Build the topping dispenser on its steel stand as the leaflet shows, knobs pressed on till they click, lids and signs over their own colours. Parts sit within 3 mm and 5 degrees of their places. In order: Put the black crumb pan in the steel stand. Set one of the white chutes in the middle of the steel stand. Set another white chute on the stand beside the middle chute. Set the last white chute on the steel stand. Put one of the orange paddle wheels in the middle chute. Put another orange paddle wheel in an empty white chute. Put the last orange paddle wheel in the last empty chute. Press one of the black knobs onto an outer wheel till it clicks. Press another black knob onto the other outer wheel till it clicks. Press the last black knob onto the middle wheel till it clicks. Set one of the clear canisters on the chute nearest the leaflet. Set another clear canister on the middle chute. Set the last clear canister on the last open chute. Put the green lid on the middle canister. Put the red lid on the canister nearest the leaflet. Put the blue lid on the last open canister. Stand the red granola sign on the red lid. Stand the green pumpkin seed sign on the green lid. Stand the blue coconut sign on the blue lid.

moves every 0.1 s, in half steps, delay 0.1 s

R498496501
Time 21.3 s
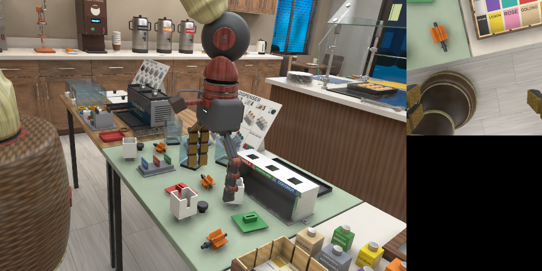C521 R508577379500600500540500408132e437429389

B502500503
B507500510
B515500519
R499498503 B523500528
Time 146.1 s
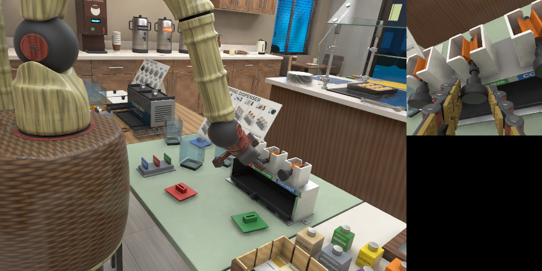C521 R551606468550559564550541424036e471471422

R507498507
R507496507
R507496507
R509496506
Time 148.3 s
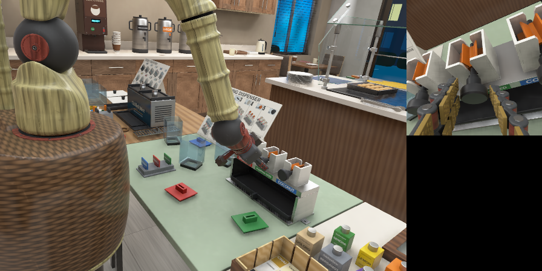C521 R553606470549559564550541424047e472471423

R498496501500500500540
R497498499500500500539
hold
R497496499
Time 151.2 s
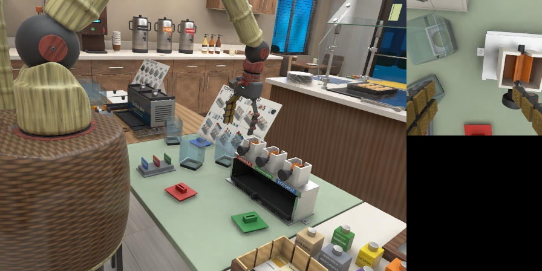C521 R539591514491600503566509425103e481448465

R484518625493476490500
R488538613503478486500
R492554583508484487500
R498556547508490490500
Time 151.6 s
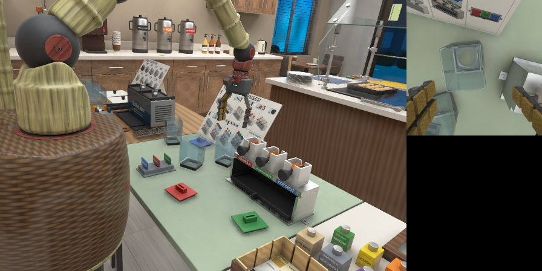C521 R537597540497600497577500437103e479459482

R501546516
R501530502
R499512496
hold
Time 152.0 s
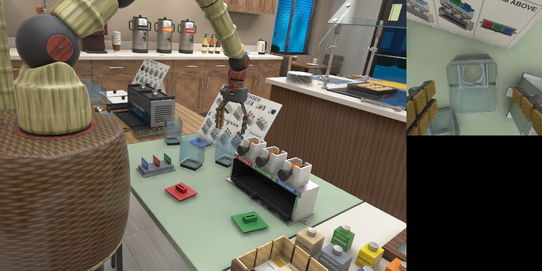C521 R537605544500600499579499439103e479466488

hold
hold
hold
R501498497
hold
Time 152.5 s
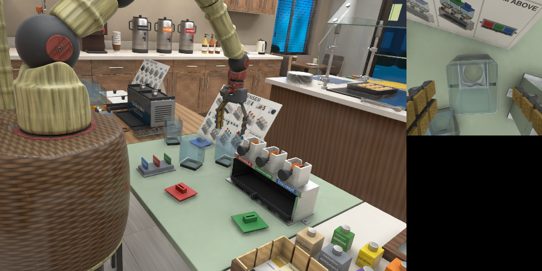C521 R536606544500600499579499439102e479466487

R501498494
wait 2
R501496497
hold
R501500497
R495520496
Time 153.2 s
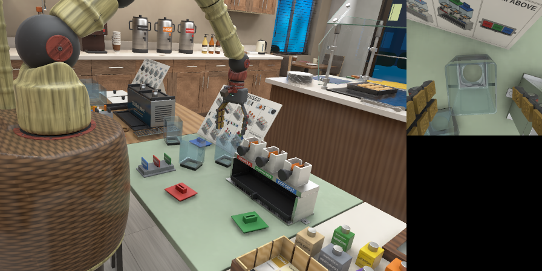C521 R537606544500600500579499439103e480466487

R491546494
R491560494
R496554498
R499532498
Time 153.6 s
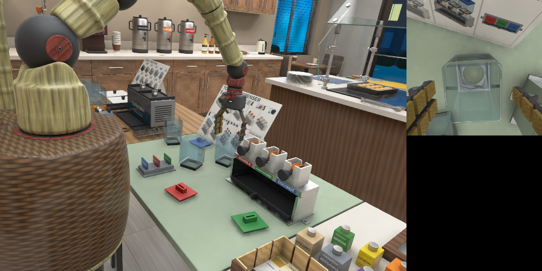C521 R536614543500600499579499439103e481471489

hold
hold
hold
hold
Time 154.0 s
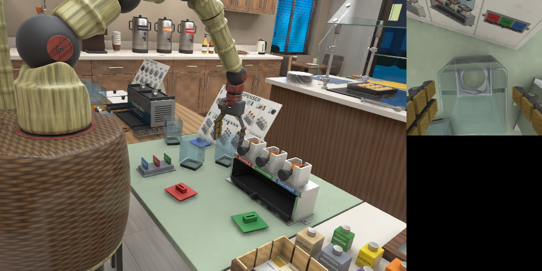C521 R536618543500600499579499439103e482474490

hold
R501498497501500502466
hold
hold
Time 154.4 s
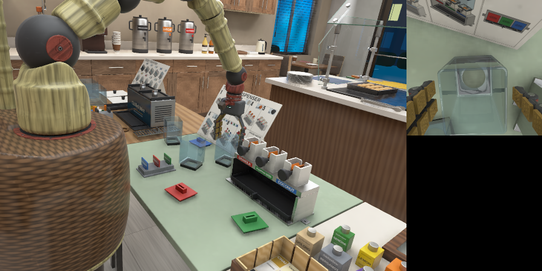C521 R535618543500600500579500439103e482474490

hold
hold
hold
hold
